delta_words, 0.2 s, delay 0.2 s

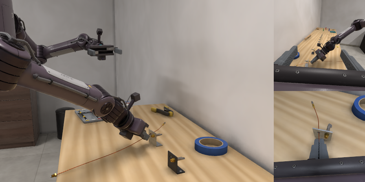R 26 334 868, 52 64 56, 73 0 -68, 1. L -131 38 1121, 40 7 -92, -92 2 -39, 110. Camera 373, 0 19 98, 100 1 0

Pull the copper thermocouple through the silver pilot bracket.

R right 0 tipaway 0 open 20 L right 0 tipaway 0
